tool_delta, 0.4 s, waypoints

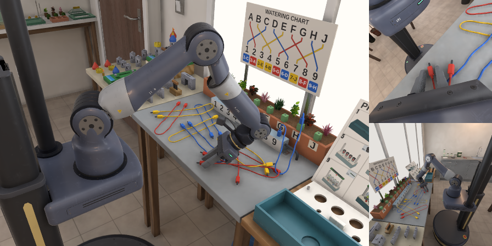R 83 697 870, -72 69 4, 6 0 100, 26. Base. Camera 1532, 1 53 85, 100 -1 0

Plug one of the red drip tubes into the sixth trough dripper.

R499500501500500500476 B500500500
